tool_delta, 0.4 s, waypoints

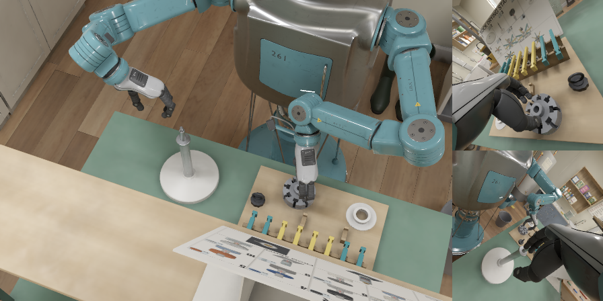R -202 1117 776, 1 100 -4, 98 -2 -20, 46, tips 15 16 125, 21 78 126, 4 78 126. L 164 1331 675, 0 100 0, -13 0 99, 41, tips 15 -18 124, 21 -75 125, 5 -75 125. Base. Camera 1400, -2 86 51, 100 2 0

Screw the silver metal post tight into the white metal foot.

R490531491499502450501t500500500i500500500m500500500 L500500500500500500501t500500500i500499500m500501500
